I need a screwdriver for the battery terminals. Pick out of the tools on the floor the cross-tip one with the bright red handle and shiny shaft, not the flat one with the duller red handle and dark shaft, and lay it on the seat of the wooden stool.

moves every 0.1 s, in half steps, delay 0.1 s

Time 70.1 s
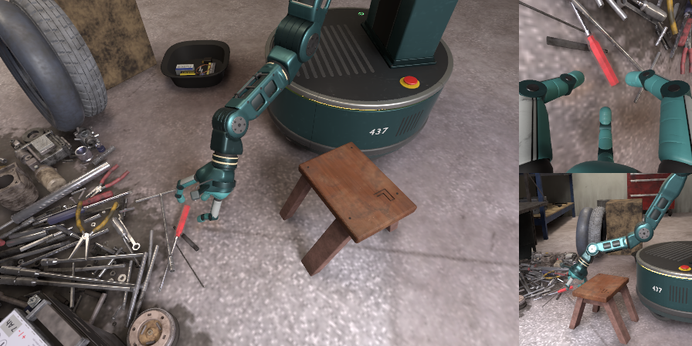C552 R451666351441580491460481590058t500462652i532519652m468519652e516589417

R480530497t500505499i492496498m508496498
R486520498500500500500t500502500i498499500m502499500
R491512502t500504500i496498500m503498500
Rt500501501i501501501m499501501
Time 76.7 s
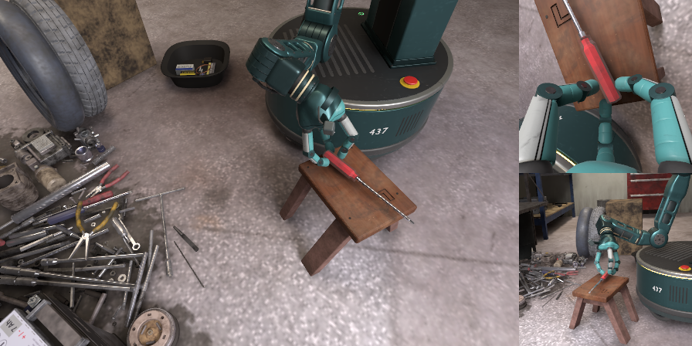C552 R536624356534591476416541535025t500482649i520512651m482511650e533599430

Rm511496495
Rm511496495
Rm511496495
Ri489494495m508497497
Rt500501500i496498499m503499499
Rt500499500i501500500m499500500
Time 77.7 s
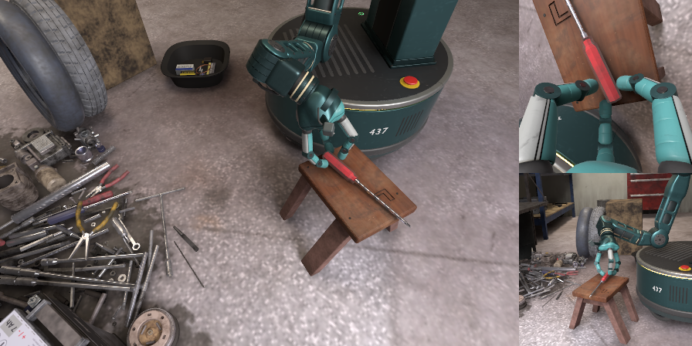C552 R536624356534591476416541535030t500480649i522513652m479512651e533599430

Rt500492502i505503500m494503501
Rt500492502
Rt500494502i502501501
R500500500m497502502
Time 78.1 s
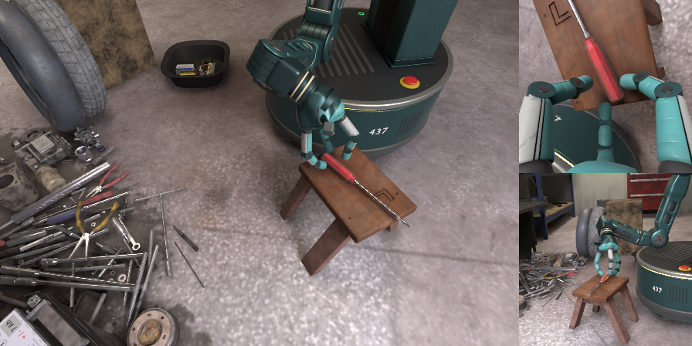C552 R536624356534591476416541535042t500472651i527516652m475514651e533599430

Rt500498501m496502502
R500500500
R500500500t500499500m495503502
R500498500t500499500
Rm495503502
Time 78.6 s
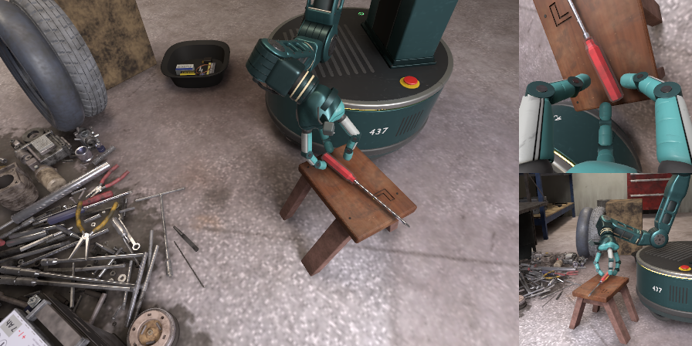C552 R536623356534591476416541535046t500469652i527516652m474515652e533599430

R500496500t500497500i502501500m493504501
R497490503t500492500i507504500m488507500
R492480506t500487500i512507500m482510499
R487460509t500484500i515509500
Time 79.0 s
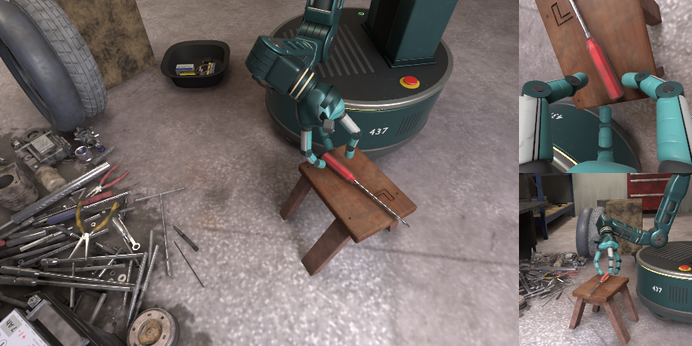C552 R535622356534591476416541535058t500463652i531518653m465520653e533599430

R484442512498500499500t500487500i512507500
R492426514494500500500m497502500
R502416515489500501500
R511414513487500503500
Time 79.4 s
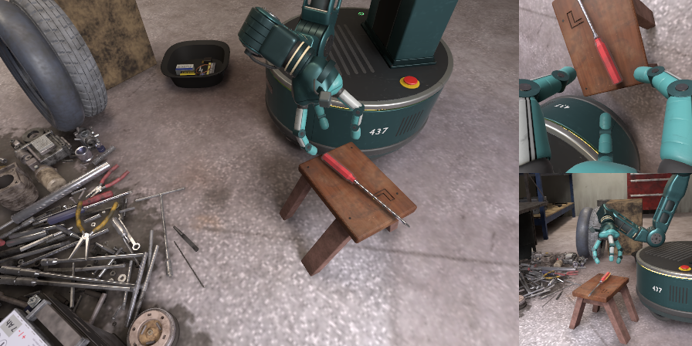C552 R533608359534590473416542534087t500449652i544525653m454526652e530598428

R516420510485500502500m501500500
R515438506487500501500
R512460503492498500500
R506480502
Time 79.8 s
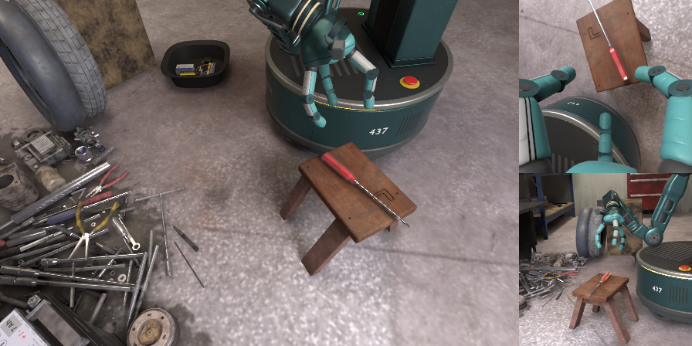C552 R536593361532588464415544530087t500448652i544526653m455526652e528597426

hold
hold
hold
hold
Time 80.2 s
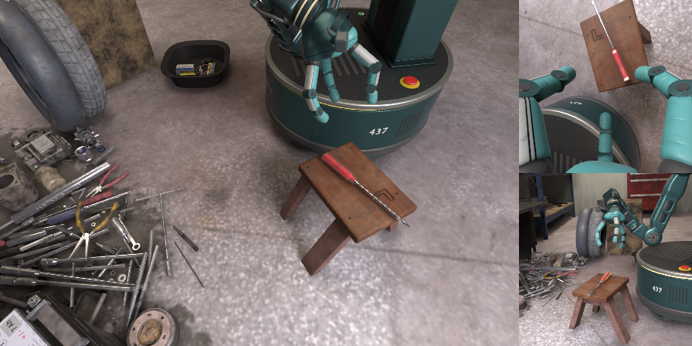C552 R536592361533587464415544529087t500448652i544526653m455526652e528596425

hold
hold
hold
hold
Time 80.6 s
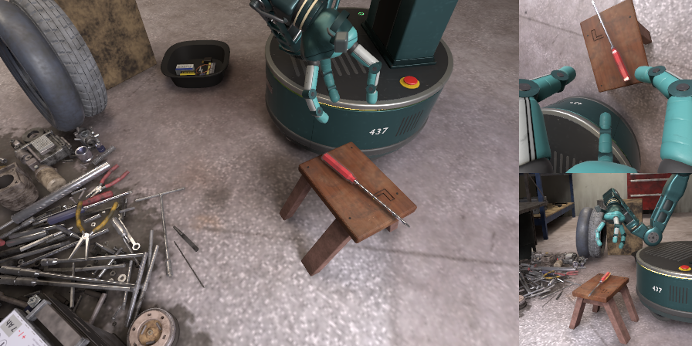C552 R536592361533587464415544529087t500448652i544526653m455526652e528596425

hold
hold
hold
hold
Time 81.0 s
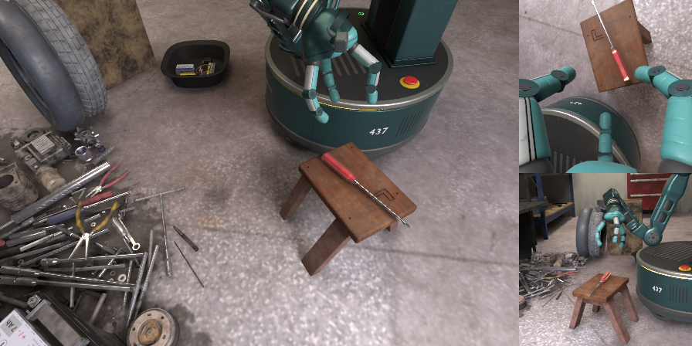C552 R536592361533587464415544529087t500448652i544526653m455526652e528596425

done
